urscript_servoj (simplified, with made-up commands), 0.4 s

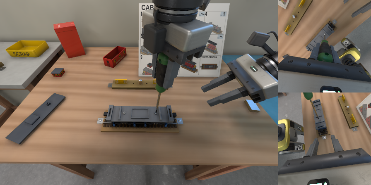R joints 20 57 -1 124 -73 92 -41, 340 -202 132, 3 71 -71, 100 -5 -1, 43. L joints 135 4 -107 97 -45 76 21, 325 -53 210, -1 0 -100, -86 -51 0, 32. Torso joints 456. Base. Head 0 48. Camera 119 0 387, 67 0 -74, 0 -100 0
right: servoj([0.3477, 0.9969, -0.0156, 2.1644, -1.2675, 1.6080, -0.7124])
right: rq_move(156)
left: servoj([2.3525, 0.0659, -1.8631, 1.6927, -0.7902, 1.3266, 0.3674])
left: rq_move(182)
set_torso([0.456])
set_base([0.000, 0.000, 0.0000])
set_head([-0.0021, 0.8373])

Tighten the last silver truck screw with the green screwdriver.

right: servoj([0.3466, 0.9965, -0.0159, 2.1645, -1.2687, 1.6076, -0.7132])
left: servoj([2.5208, 0.0023, -2.0321, 1.6917, -0.5846, 1.2057, 1.1648])
left: rq_move(204)
set_base([0.000, 0.000, 0.0001])
